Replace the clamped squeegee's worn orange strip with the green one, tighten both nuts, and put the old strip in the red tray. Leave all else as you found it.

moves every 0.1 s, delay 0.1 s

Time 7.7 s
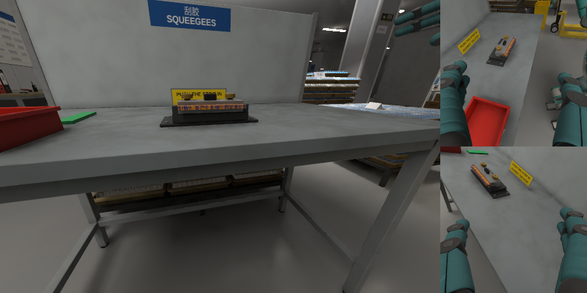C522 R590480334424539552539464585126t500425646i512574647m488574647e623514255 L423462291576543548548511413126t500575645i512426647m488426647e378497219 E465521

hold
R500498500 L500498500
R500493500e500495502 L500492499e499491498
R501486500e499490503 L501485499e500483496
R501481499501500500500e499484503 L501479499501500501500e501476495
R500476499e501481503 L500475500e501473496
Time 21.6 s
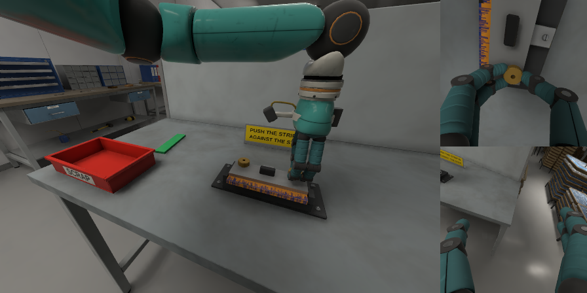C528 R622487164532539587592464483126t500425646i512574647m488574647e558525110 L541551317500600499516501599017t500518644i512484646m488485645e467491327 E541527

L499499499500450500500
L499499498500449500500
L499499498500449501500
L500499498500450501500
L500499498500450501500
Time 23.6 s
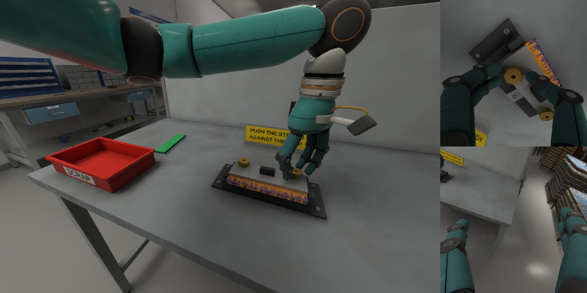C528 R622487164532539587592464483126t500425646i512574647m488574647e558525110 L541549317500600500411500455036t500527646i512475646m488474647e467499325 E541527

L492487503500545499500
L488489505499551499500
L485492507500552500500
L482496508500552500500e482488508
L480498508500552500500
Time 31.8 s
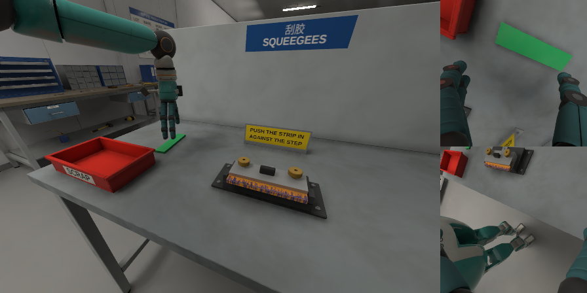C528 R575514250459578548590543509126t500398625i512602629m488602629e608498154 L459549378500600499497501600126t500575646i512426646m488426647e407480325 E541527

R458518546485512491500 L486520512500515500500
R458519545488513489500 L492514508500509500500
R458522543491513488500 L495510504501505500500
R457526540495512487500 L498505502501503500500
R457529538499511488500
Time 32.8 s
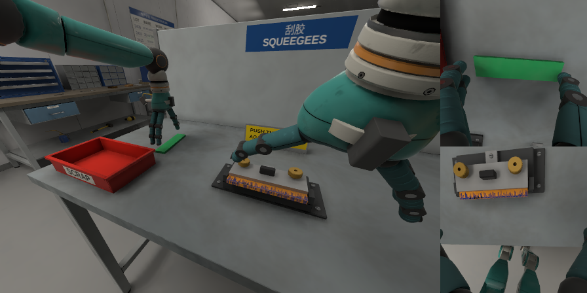C528 R532541295509592538592507462126t500398625i512602629m488602629e585502229 L452557384500600500524500597126t500575646i512426646m488426647e408484325 E541527

R478521517508504495500
R486514512506502497500
R491508507504501498500
R495503503
hold
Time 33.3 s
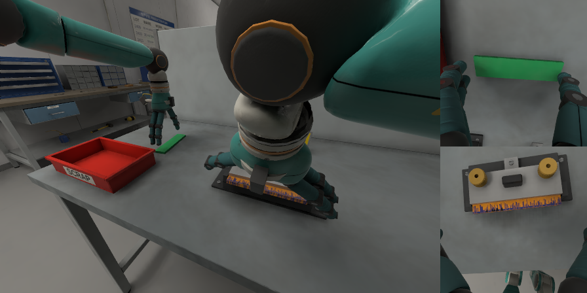C528 R521551304520585549590503457126t500398625i512602629m488602629e572506236 L452557384500600500524500597126t500575646i512426646m488426647e408484325 E541527

hold
hold
Lt500502499i500499500m500498499
Lt500509495i500491496m500491496
Lt500519487i500481489m500481489
Lt500523482i500476484m500475484
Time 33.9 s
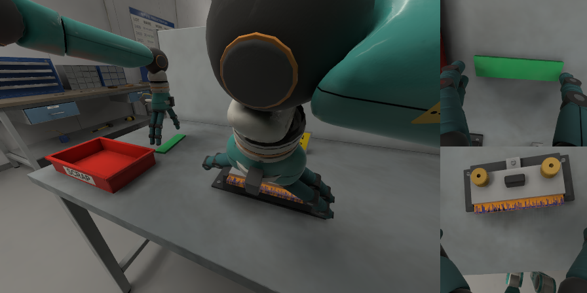C528 R521551305520585549590504457126t500398625i512602629m488602629e572506236 L452557384500600500524500597126t500579644i512422645m488422645e408484325 E541527

Lt500519484i500479485m500479485
hold
hold
Lt500502498
hold
R502503501t500505505i500494504m500494504 L500502500t500495505i500506504m500506504
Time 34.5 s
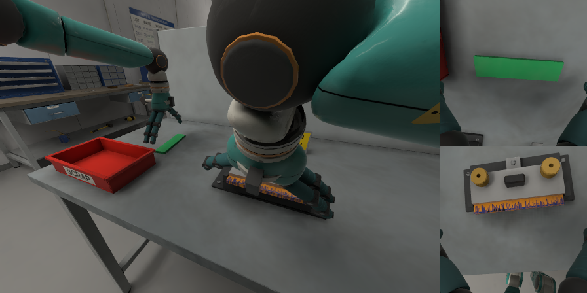C528 R521551305520585549590504457126t500398625i512602629m488602629e572506236 L452557384500600500524500597126t500602626i512398629m488399629e408484325 E541527

R504507504500501500500 L500506502t500495505
R506512507t500505504 L501513503500501500500i500506504
R507516510500501499500i500499500m500499500 L502519505i500502502
R507517510t500505504i500497502m500497502 L502520505500501500500t500489507i500509506m500509506
R506515509501500499500t500502502i500498501m500498501 L501517503t500495504i500503502m500503502
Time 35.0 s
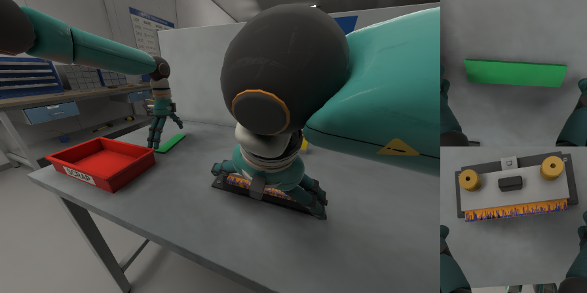C528 R524557308522585548590503456126t500403630i512596632m488596632e572508236 L452564386500600499525500597126t500597631i512404633m488404633e411487326 E541527

R504512507t500504503i500496503m500496503 L500513501501501500500t500487507i500509505m500509505
R502508504500500500500t500501500i500500499m500500499 L500509500t500504498i500497498m500497498
R501505502t500499500i500499500m500499500 L500505500i500497497
Ri500501499m500501499 L500502500t500508495
Li500498498m500498498
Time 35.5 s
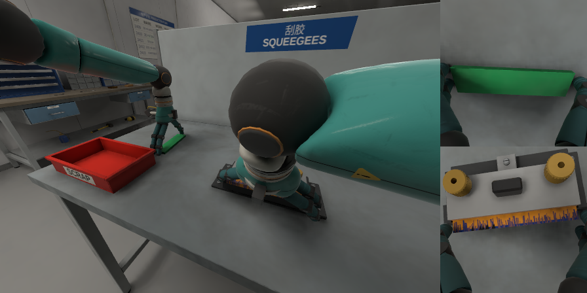C528 R526562311522584549590502456126t500406632i512593634m488593634e571509236 L452569387500600500526500597126t500593634i512407635m488407635e413491326 E541527

Rt500505504i500495504m500495504 Lt500495504i500503502m500502501
Rt500514510i500488509m500488509 Lt500488509i500512509m500510507
Rt500515510 Lt500487509m500511508
Rt500508505i500490506m500487508 Lt500486509i500513509m500511507
Rt500500499i500498500m500485506 Lt500495503i500502500m500512507
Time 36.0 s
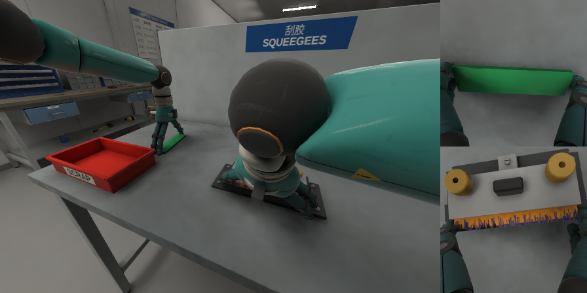C528 R525561311522584549590503456126t500412638i512590638m488584641e571509236 L452568387500600501526499597126t500588638i512412639m488412639e413491326 E541527

Rt500500499m500486504 Lt500486507i500514506m500513506
Rm500489502 Lt500472510i500525509m500523509
R500500501t500501501m500492501 Lt500459512i500534512m500533511
Rt500504502i500497502m500497501
Rt500510506i500492505m500493503 Lt500460511i500533511
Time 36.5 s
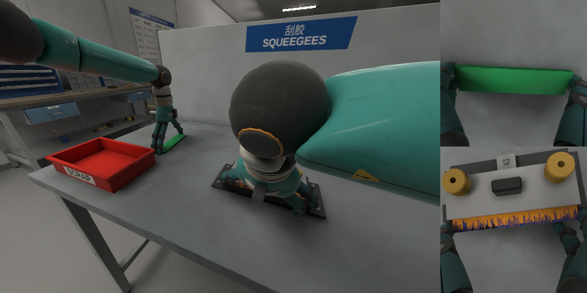C528 R526562311522584549590502456126t500410636i512589637m488566646e571509236 L452568387500600501526499597126t500586639i512414639m488414640e413491326 E541527

Rt500516508i500487507m500489504
Rt500517508i500485507m500487503 Li500534511
Rt500517508i500483508m500489502
L500502500
Rt500515507i500482509m500497500 L500498500
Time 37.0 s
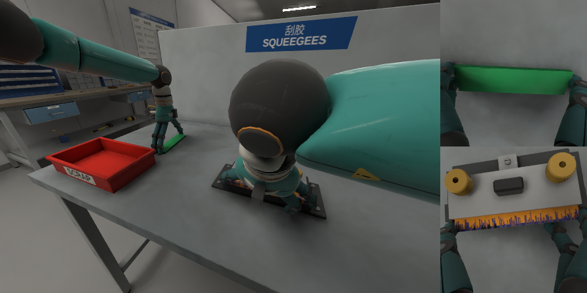C528 R525562311521584549590503456126t500414638i512589637m488553650e571509236 L452568387500600501526499597126t500586639i512414639m488414640e413491326 E541527

R501501500 L500491500
R501500498i500481509 L500482500
R500500496 L501473500
R499500493 L501469500
R497500490 L500474500
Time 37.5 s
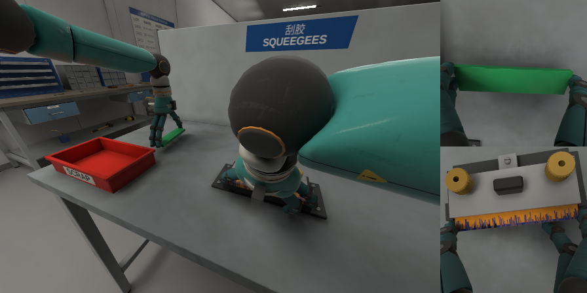C528 R525561310521584549590503456126t500414639i512589638m488551650e571509235 L453559386500600500526499597126t500586639i512414640m488414640e411487326 E541527

R496500488 L500482500
R496499487 L500491500
R496497487 L500497500
R498492487
R501486487t500514506i500480509
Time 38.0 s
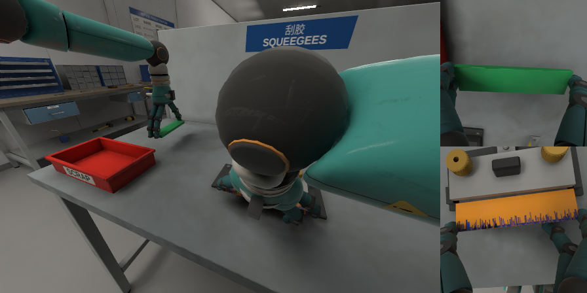C528 R523560303522584549590502456126t500414639i512589637m488551650e572510234 L452553387500600500526500597126t500586639i512414640m488414640e410483326 E541527

R506480489
R510477492e511493497
R511480495
R508487496
R504493498
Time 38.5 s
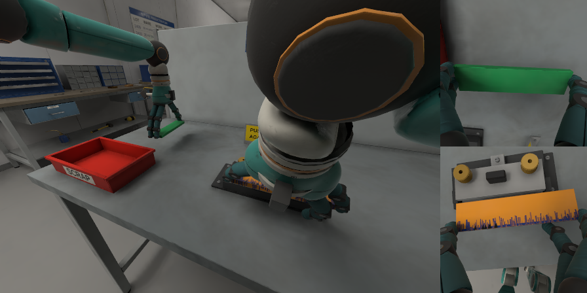C528 R527550299522584549590503456126t500414639i512589637m488551650e577507233 L452553387500600500526500597126t500586639i512414640m488414640e410483326 E541527

Rt500513506i500478510
hold
hold
R504496499500501499500 L501499494500499500500
R509491498500503499500e506487501 L503497486500497500500
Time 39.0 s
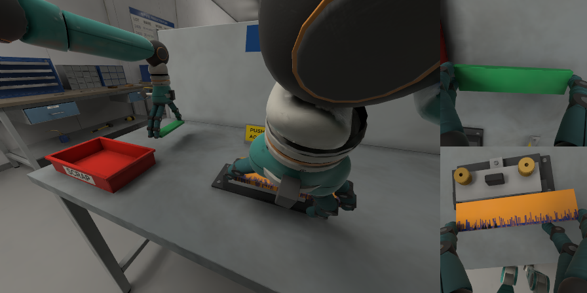C528 R527549298522584549590502455126t500414639i512589637m488551650e578506232 L452553386500600500526500597126t500586639i512414640m488414640e410483326 E541527

R516485496500506500500e511479501 L505493475499494500500
R522480494500510501500e515473500 L507491466499492500500e482482492
R529478493499515501500t500512506i500477510e516470499 L508492458499490501500
R536477492498519500500e517465497 L509492453499487501500
R540480491498523501500e516465495 L509496451499485501500
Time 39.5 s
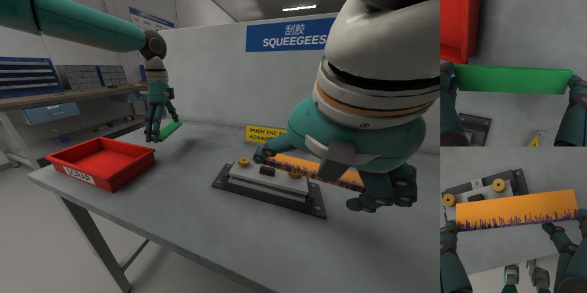C528 R539539296531585544579503439126t500413638i512589638m488551650e584495232 L456549369499600500512500599126t500586639i512414640m488414640e402476322 E541527

R542483491499525501500e515469494 L510498451499483501500
R543485491499526500500e513467493 L510499451498482501500
R544487490499527499500e511464493 L510500452498482501500
R544487491500528499500e509465492 L509499452498482502500
R544491491500528499500e508473492 L510501451498481502500
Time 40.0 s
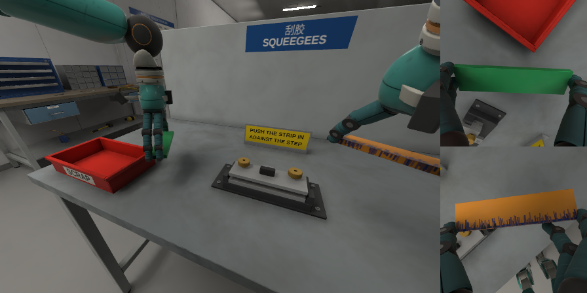C528 R563530290547585524541503409126t500413638i512588638m488551650e592476229 L461548342498600498480502598126t500586639i512414640m488414640e395469318 E541527

R545493491500527499500e507476491 L515500456499481501500
R544497491500526499500e507485491 L521501461499481501500
R540500492500523499500e506496491 L530501467498480502500i500535511m500531510
R535503493500519500500 L537502473498480502500
R525502496500514500500 L543501479499480501500
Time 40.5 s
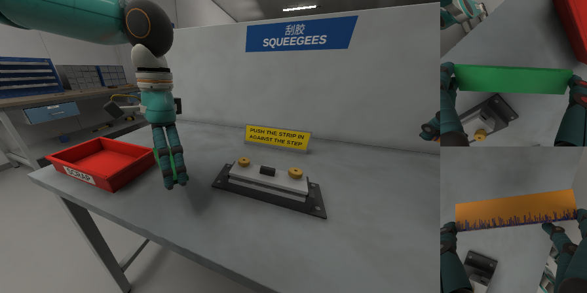C528 R587527284553585500495504400126t500413638i512588638m488551650e596466224 L473549320496600495446502584126t500586639i512414640m488414640e400475321 E541527

R516502497500509500500 L546502481499480501500
R507501499 L546502482498479502500
L546502482499479502500
Rt500512506i500477510 L546502482499480501500
L546502482499481501500
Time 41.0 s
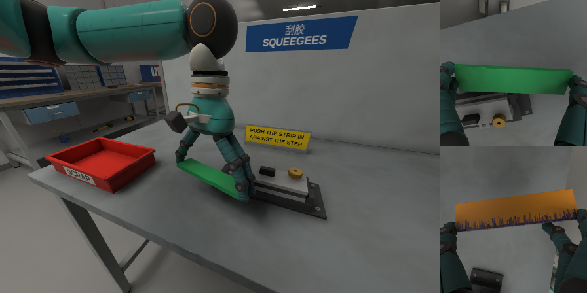C528 R593528283553585495483504401126t500413638i512588638m488551650e598467222 L498550310496600491418502558126t500586639i512415640m488414640e424492329 E541527

L542503484500485501500
L537504485500489501500
L529505488499493500500
L520505492500497500500
L511505496500499500500
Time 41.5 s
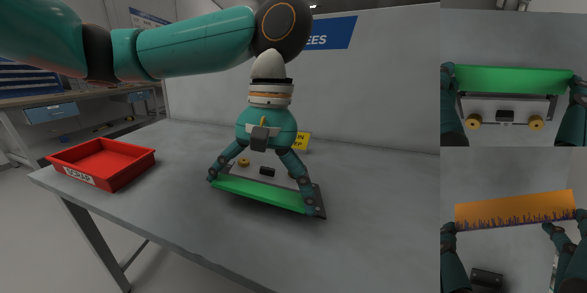C528 R593528283553585495484504401126t500412638i512587638m488551650e597467222 L517552302496599489408500538126t500586639i512415640m488414640e447500329 E541527

L505506498
L501505499
L500503500
hold
hold
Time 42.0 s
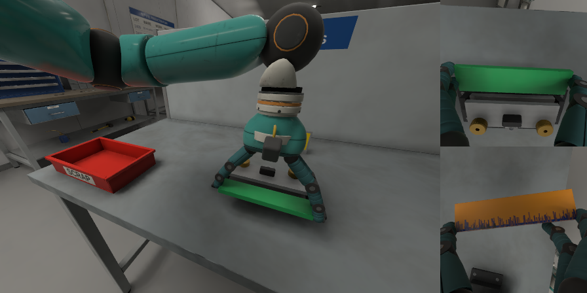C528 R593528283553585495484504401126t500412638i512587638m488551650e598467222 L520554302496599489407500538126t500586639i512415640m488414640e450502328 E541527

hold
L501500504m500529510
L502501508
L504502511
L504502512
L504502509
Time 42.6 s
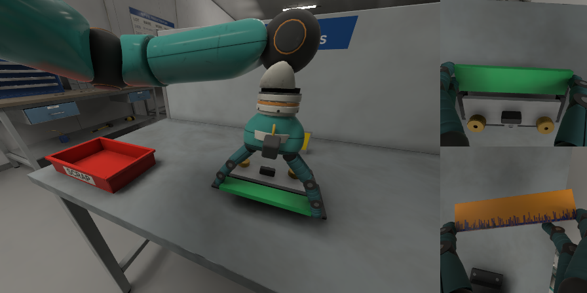C528 R593528283553585495484504401126t500412638i512587638m488551650e598467222 L521555305496599489407500538126t500586639i512415640m488414640e450502328 E541527

L503502506500499500500
L501502503
L500503502
L500504501
L500504500
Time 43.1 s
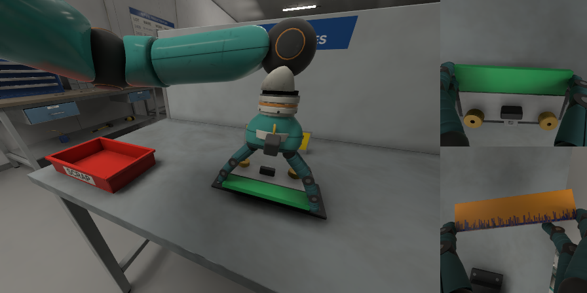C528 R593528283553585495484504401126t500412638i512587638m488551650e598467222 L522556308496599489407500537126t500586639i512415640m488414640e451502328 E541527

L500503499
L500503499
L500502500
hold
L500501502
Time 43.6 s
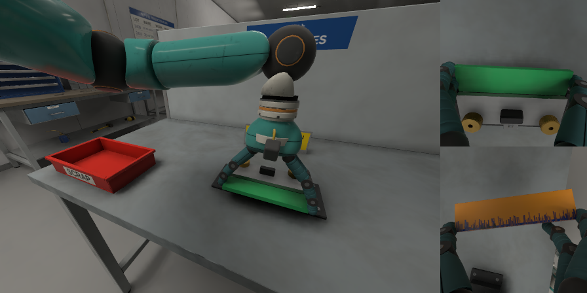C528 R593528283553585495484504401126t500412638i512587638m488551650e598467222 L522558308496599489407500537126t500586639i512415640m488414640e451502327 E541527

L501501503
L501500503
L501501503
hold
L500501501501500500500
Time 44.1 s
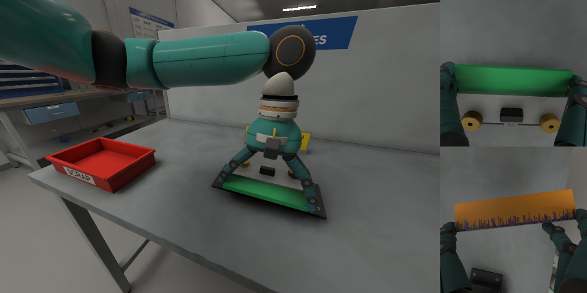C528 R593528283553585495484504401126t500412638i512587638m488551650e598467222 L522558308496599489407500537126t500586639i512415640m488414640e451502328 E541527

hold
hold
L500500502
L501500502501501499500
L501501503502502499500
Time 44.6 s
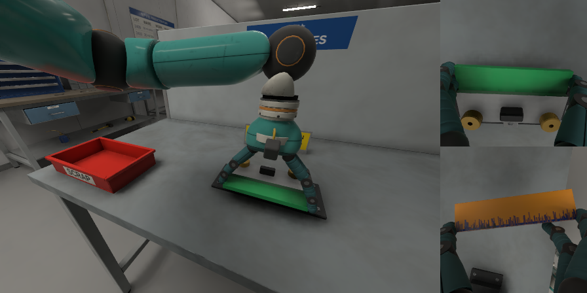C528 R593528283553585495484504401126t500412638i512587638m488551650e598467222 L522558309496599490407500537126t500586639i512415640m488414640e451502328 E541527

L501501504502503499500
L501500504502504499500
L500501503502503499500t500469510i500526509m500521508
Lt500490505i500508504m500507503
L500500502t500501500i500499500m500499500
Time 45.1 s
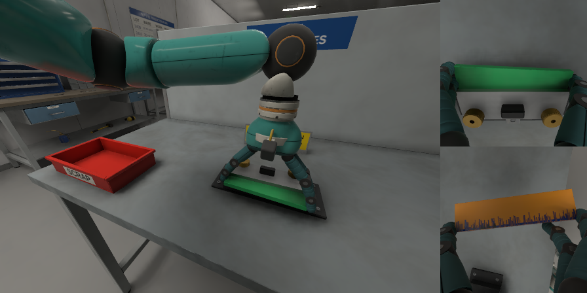C528 R593528283553585495484504401126t500412638i512587638m488551650e598467222 L523558310497600494409500542126t500586639i512415640m488414640e451502328 E541527

Lt500502499i500498499m500498499
Lt500503498i500498498m500497498
Lt500504497i500497497m500497497
Lt500512489i500488491m500488491
Lt500513488i500489492m500486489
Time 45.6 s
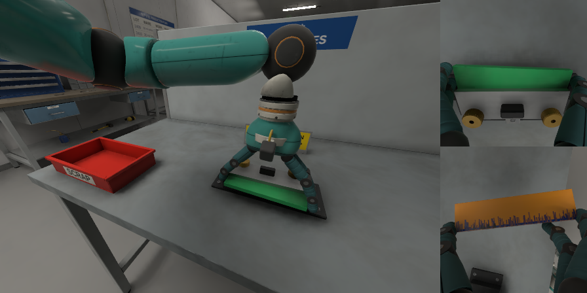C528 R593528283553585495484504401126t500412638i512587638m488551650e598467222 L522558310497600494409500542126t500590636i512411637m488411637e451502328 E541527

Lt500510490i500494496m500486489
Lt500501499i500501500m500496497
L500500499t500497503i500501500m500500499
L498500495m500501501
L496500491
